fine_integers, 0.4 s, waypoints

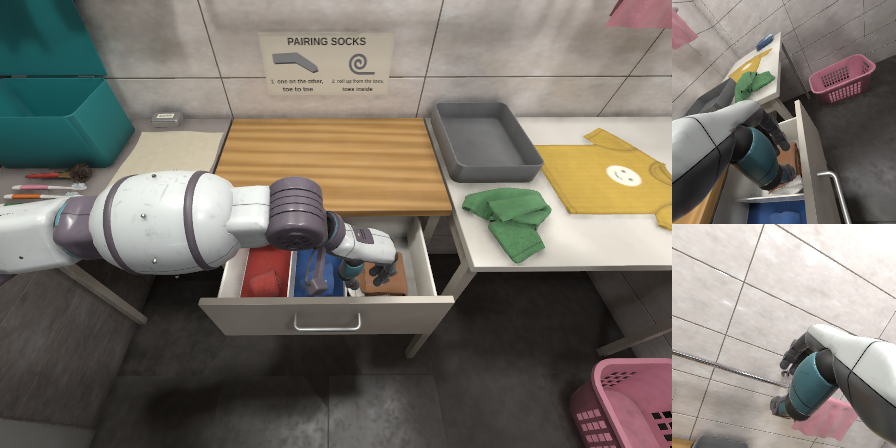R 839 -451 1425, 52 10 -85, 85 -16 50, 52, tips 22 22 153, 30 94 155, 6 94 154. L 492 -61 855, 0 -1 -100, -31 95 0, 26, tips 22 -35 153, 30 -81 155, 6 -82 155. Base. Head 0 52. Camera 206 0 1404, 62 0 -79, 0 -100 0
83861,-45100,142471,20962,18271,6923,5206,2164,2170,15310,2993,9424,15477,594,9408,15434,49225,-6055,85514,4846,-30987,71,2625,2156,-3457,15331,2970,-8093,15466,556,-8151,15472,0,0,0,6,9062

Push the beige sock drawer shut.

83741,-45104,142562,20955,18263,6935,5259,2181,2119,15311,2990,9430,15474,597,9415,15430,47609,-6763,85828,5941,-31000,1075,1377,2157,-4018,15331,2969,-7529,15468,557,-7486,15473,-32,1,-2,5,9058
